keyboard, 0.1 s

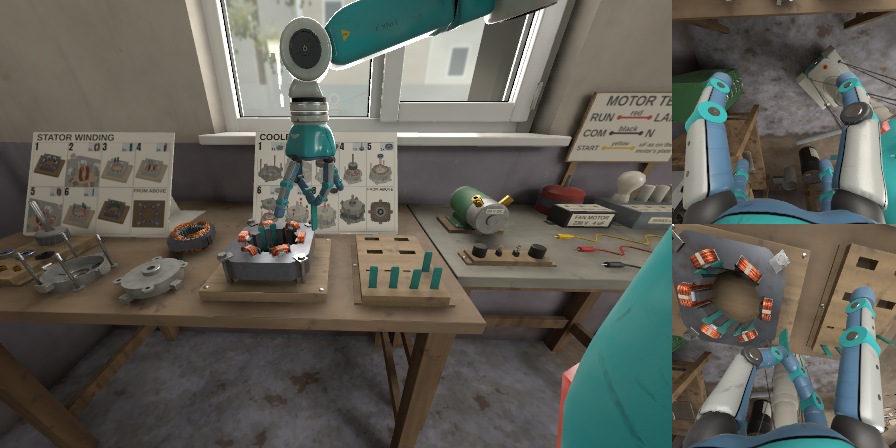R -41 141 388, 0 100 0, 81 0 -59, 0, tips 0 -4 122, 84 0 118, 0 5 122, -81 0 120. L -382 -128 88, 0 100 0, 75 0 66, 126, tips 0 73 123, 73 0 123, 0 -73 123, -73 0 123. Head -41 26. Camera 291, 0 44 90, 100 0 0

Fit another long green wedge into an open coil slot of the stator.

R> a29 w2 q7
